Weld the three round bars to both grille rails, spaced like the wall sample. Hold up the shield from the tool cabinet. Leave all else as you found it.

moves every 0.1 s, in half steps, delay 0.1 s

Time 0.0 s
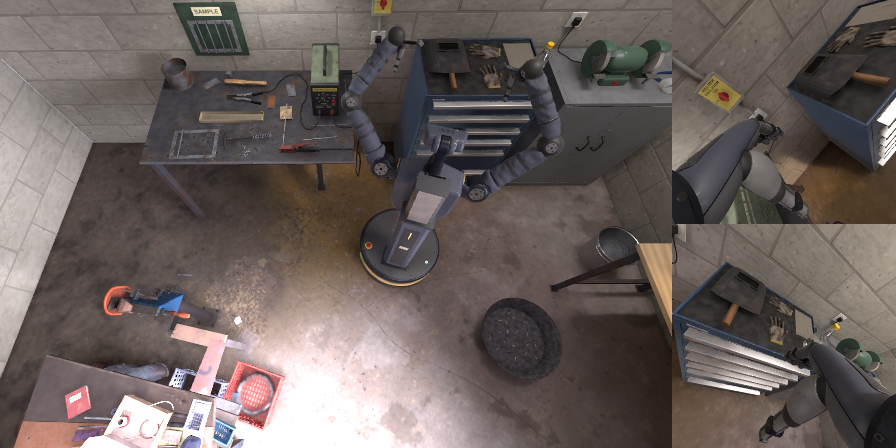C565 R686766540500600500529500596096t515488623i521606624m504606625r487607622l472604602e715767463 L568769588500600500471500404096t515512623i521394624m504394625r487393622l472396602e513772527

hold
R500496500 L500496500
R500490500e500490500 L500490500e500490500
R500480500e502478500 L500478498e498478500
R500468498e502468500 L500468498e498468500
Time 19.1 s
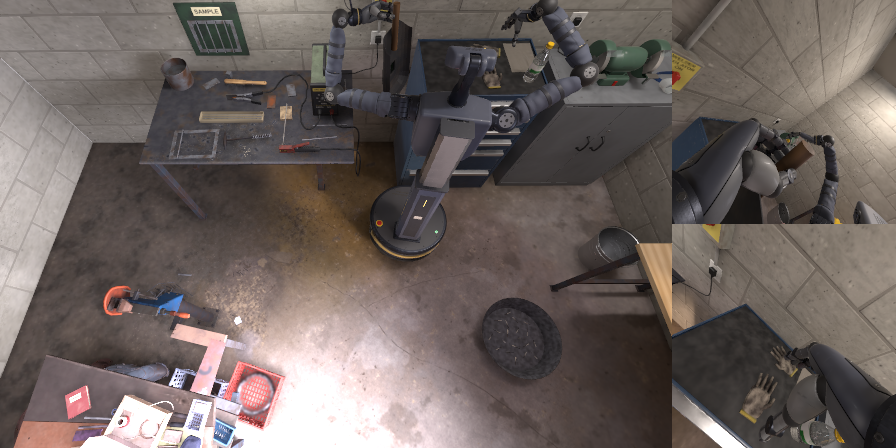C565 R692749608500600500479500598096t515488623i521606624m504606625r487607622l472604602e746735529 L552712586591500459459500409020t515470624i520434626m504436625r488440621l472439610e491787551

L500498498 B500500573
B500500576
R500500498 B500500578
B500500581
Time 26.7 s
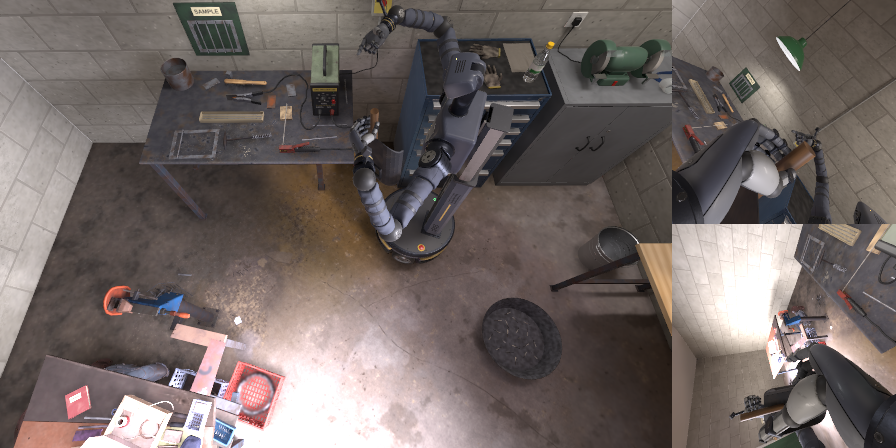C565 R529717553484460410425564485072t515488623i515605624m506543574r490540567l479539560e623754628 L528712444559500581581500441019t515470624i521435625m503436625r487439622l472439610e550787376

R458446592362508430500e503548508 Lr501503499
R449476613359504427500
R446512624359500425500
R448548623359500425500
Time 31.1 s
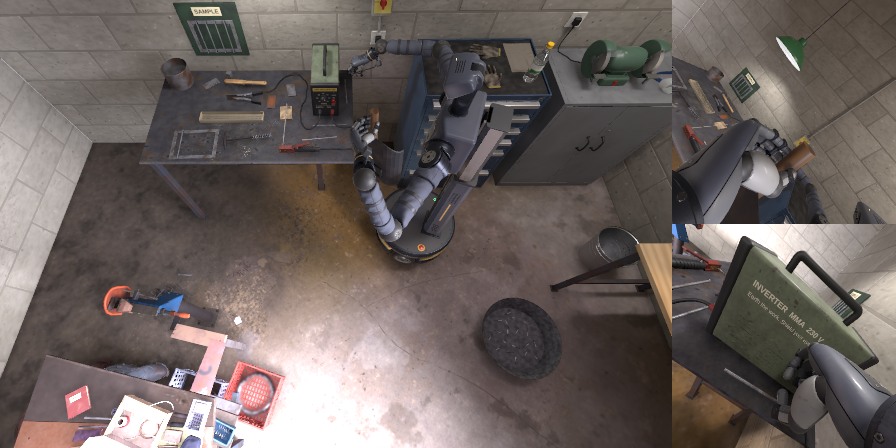C565 R518838642479598498402479493004t517533605i518559606m506543573r490540565l479539559e629787629 L528712444559500581581500441019t515470624i521435625m503436625r488439622l472439610e550787376

R487532508i499505502l500500501
R487530506
R489530506
R488530504
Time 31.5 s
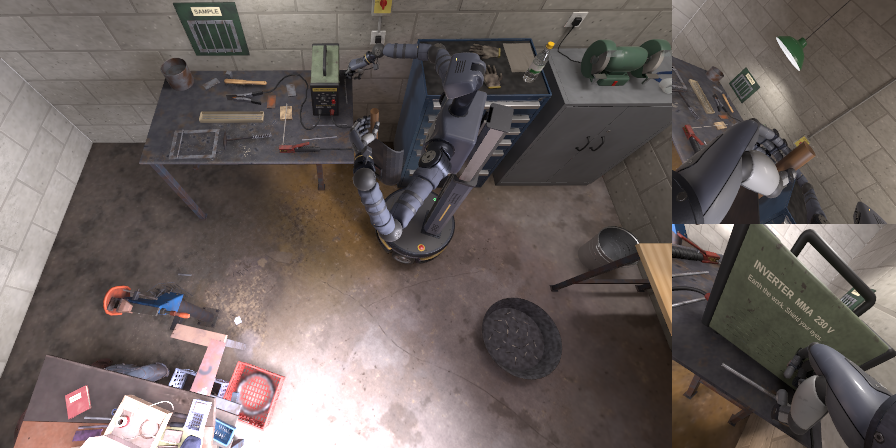C565 R516845643479598498402479493009t517530606i518564608m506543575r490540566l479539560e626790629 L528712444559500581581500441019t515470624i521435625m503436625r488439622l472439610e550787376

R488528502
R488528500e483506495
R490526500
R488524500
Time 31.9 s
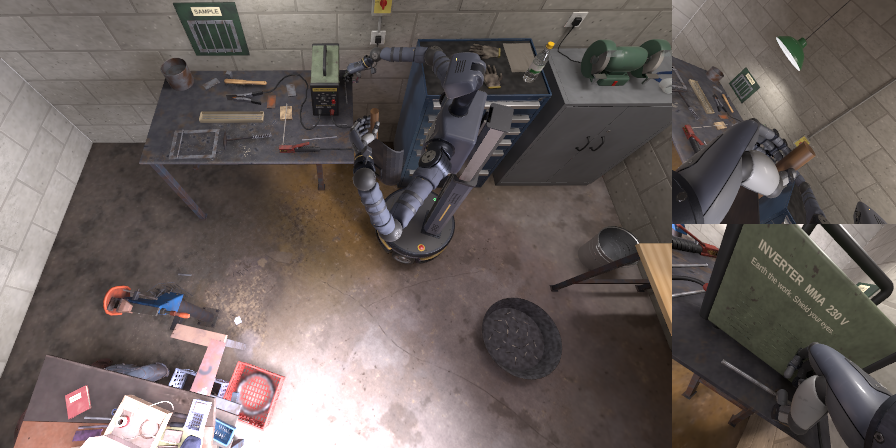C565 R513851644479598498402479493009t517530606i518564608m506543575r490540566l479539560e621793627 L528712444559500581581500441019t515470624i521435625m503436625r488439622l472439610e550787376

R490528500
R490526502
R494516501
hold
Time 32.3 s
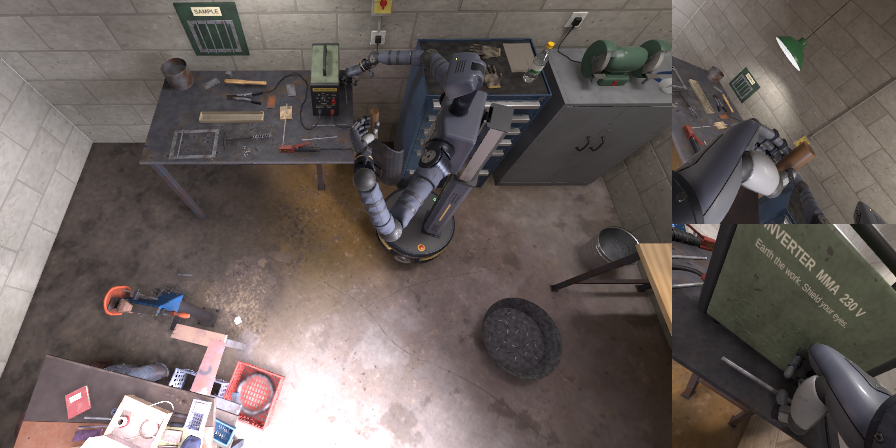C565 R511856644479598498402479493009t517530606i518564608m506543575r490540566l479539560e618796626 L528712444559500581581500441019t515470624i521435625m503436625r488439622l472439610e550787376

hold
hold
hold
R494518501
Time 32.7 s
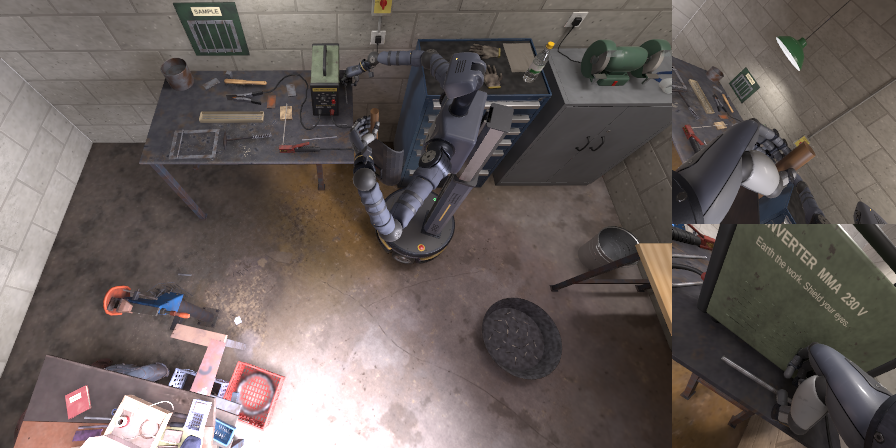C565 R511856643479598499402479493009t517530606i518564608m506543575r490540566l479539560e618796626 L528712444559500581581500441019t515470624i521435625m503436625r488439622l472439610e550787376

R490534502
R490540502 Lt507466485i499523491m501512495r500502500
R494536503
R498532500
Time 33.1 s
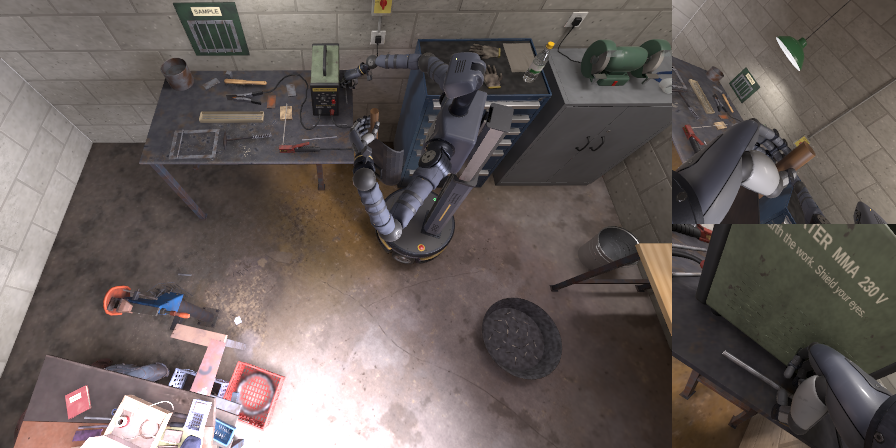C565 R509863644479598498402479493009t517530606i518564608m506543575r490540566l479539560e615800624 L528712444559500581581500441019t515470624i522435625m503436625r487439622l472439610e550787376

R500524500
R502514500
hold
hold
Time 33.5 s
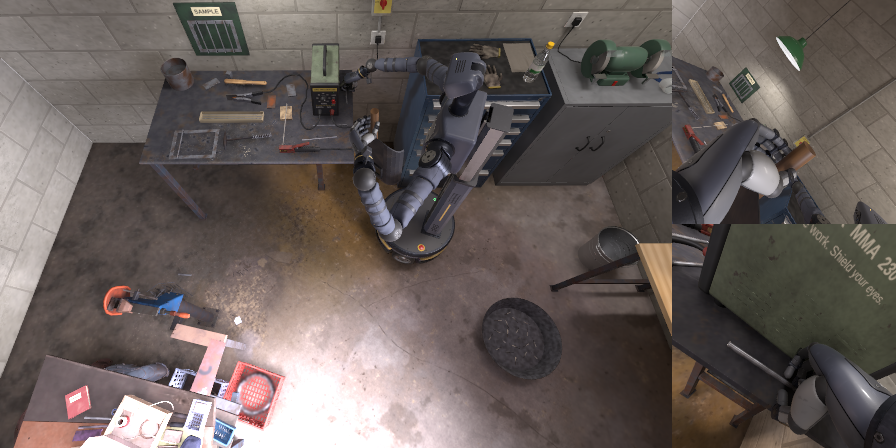C565 R509868644479598498402479493009t517530606i518564608m506543575r490540566l479539560e613803622 L528712444559500581581500441019t516470624i522435625m503436625r487439622l472439610e550787376

Rt500504500i500496500
Ri500495500
Rt500504500i500495500
Ri500501500
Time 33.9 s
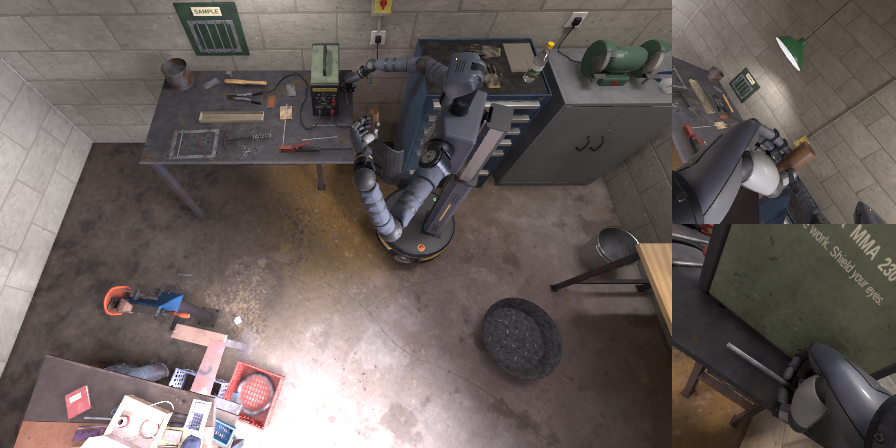C565 R509868644479598499402479493004t517533606i518561608m506543575r490540566l479539560e613803622 L528712444559500581581500441019t516470624i522435625m503436625r487439622l472439610e550787376

Rt500502500
Rt500502500
Rt500502500
Rt500502500
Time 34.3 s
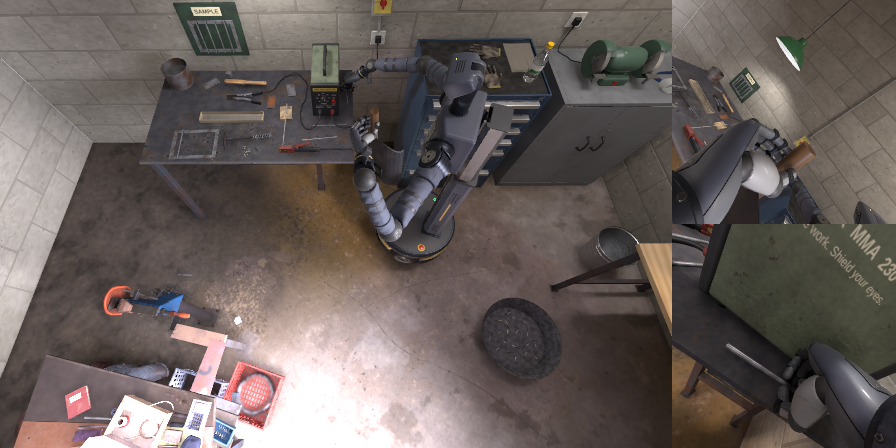C565 R509868644479598499402479493002t517536606i518562608m506543575r490540566l479539560e613803622 L528712444559500581581500441019t516470624i522435625m503436625r487439622l472439610e550787376

Rt500502500
Rt500502500 Lr500503499
hold
hold
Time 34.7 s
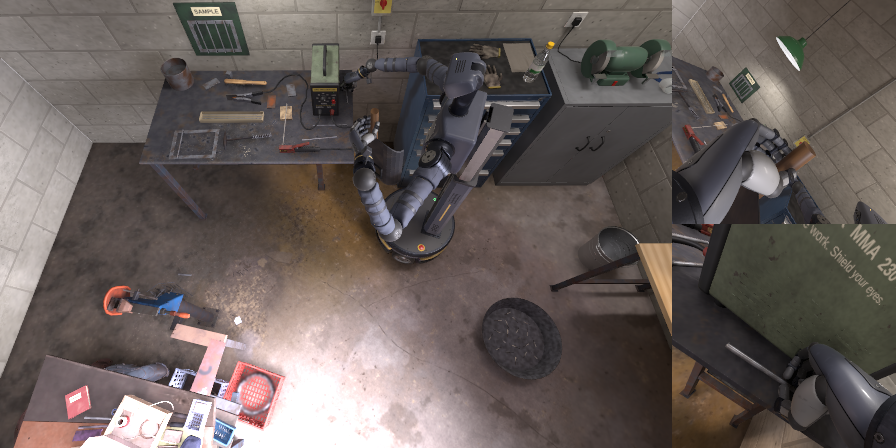C565 R509868644479598499402479493000t517538606i518562608m506543575r490540566l479539560e613803622 L528712444559500581581500441019t516470624i522435625m503436625r487439622l472439610e550787376

Rt500501500
hold
Rt500497499i500498499
Rt501501498i501495498m500500498r500500498l500500498
Rt500501500i500495500m500501500r499500500l500499500
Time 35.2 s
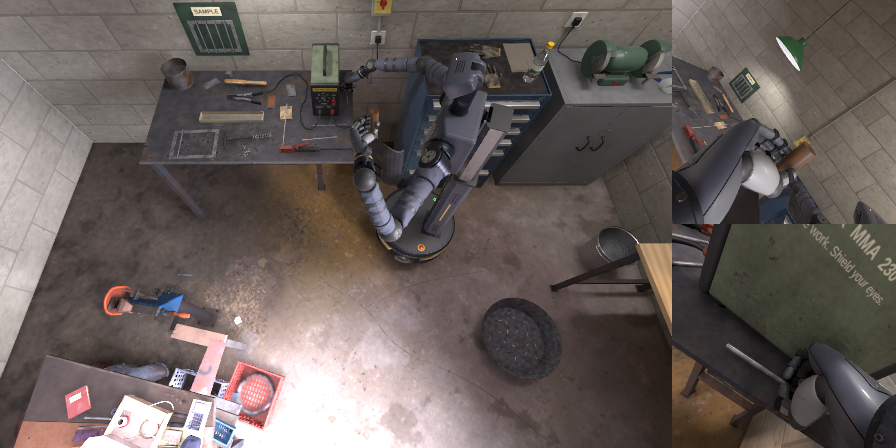C565 R509868644479598499402479493000t517538606i518561607m506543575r490540566l479539560e613803622 L528712444559500581581500441019t516470624i522435625m503436625r487440622l472439610e550787376

Ri500496501r500500501l500500501
Ri500502501m500500501r500500501l500500501
Rt500502501
Rt500503500
